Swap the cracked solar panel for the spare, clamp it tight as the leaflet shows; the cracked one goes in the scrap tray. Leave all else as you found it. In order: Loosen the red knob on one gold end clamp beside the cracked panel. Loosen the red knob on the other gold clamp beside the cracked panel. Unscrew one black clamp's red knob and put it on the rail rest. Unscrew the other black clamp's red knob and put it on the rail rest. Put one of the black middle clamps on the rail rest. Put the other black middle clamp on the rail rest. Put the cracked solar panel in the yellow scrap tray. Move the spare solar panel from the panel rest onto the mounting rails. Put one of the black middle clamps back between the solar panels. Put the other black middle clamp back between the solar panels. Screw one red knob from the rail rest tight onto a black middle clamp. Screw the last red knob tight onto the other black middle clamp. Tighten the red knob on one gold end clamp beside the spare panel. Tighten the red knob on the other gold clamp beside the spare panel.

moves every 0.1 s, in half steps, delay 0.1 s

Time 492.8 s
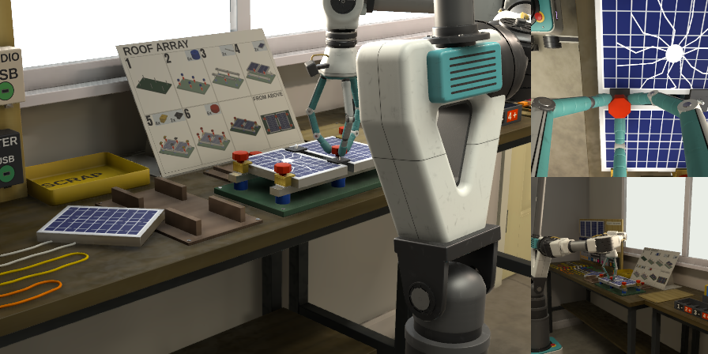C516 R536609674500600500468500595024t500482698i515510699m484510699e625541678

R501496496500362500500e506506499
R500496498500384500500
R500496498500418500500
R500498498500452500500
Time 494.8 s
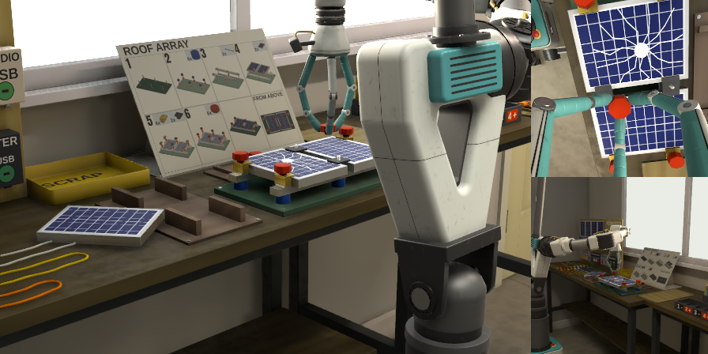C516 R530599680500600499503500600024t500482698i515511699m484510699e617536679

R413498578502642500500e413486513
R413498578502640500500e414486509
R413500578502640500500e408486506
R414506576502640500500
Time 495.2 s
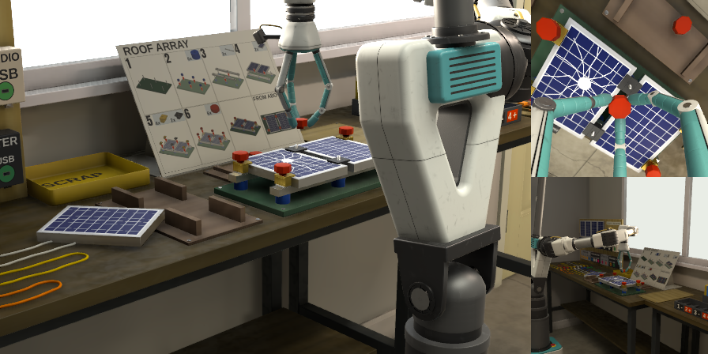C516 R514599695501600499579500561024t500482698i515511699m484510699e600532682

R418514572502640500500t500521493i466484485
R429524564504636501500
R444530550504626501500
R463540533504596501500
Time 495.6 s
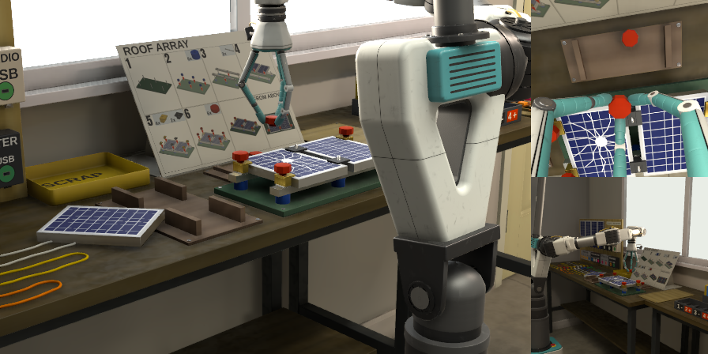C516 R502601705501600499600499497024t500483698i515511699m483510699e588532682

R477548517502562500500
R491560507502530500500
R496566501t500513496i475489490m528487488
R500572498t500513497m527488489e499528504
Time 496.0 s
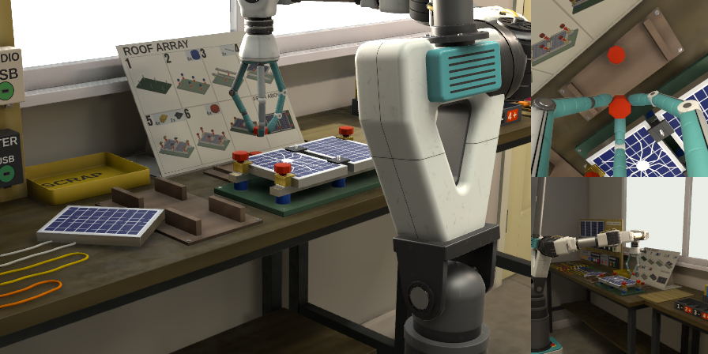C516 R497608710500600500589499455024t500483698i515511699m483510699e582536682

R500574498m528487488
R501566496i475490490
R501552496
R500532498
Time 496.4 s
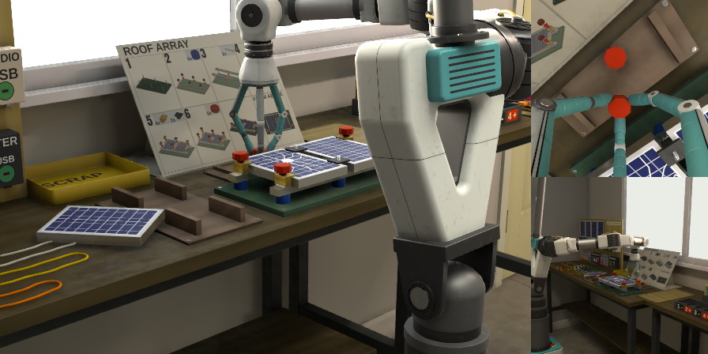C516 R497622710500600500589500454025t500482699i515511699m483510699e582541683

R500518498500502500500t500510497i481492493m521491492
R500508498t500503499i493497498m507497498
Rt500499500i501500500m499500500
Rt500499500i501501500m499500500
